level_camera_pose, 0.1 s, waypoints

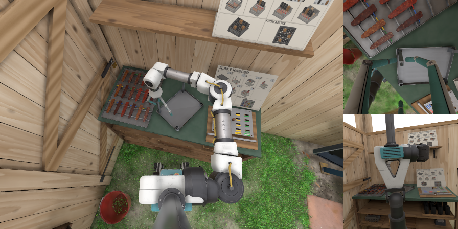R -99 927 508, 2 100 3, 97 -3 24, 105, tips 0 -19 199, 18 11 201, -119 69 177. Base. Camera 1085, 0 91 41, 100 0 0
R475732377502600503597497524105t500500500i500500500m500500500 B500500500

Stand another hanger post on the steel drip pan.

R475732377502600502597498524109t500497500i501501499 B500500501
